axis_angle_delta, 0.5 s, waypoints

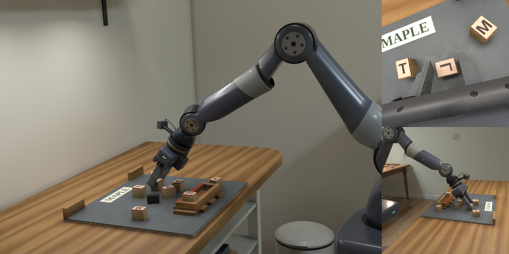R 687 159 40, 59 8 -80, 12 -99 -1, 43. Camera -229 1290 485, 56 -81 -20, -83 -56 -5

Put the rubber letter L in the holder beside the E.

position: 0.0 0.0 0.0; rotation: 0.99 -0.12 0.00 0.4; gripper: 2.0
